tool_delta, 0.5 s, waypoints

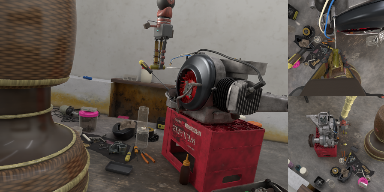R 76 31 994, 1 100 0, 37 0 -93, 20. Camera 538, 2 18 98, 100 -10 0

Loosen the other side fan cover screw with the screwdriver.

R502500504500500500480
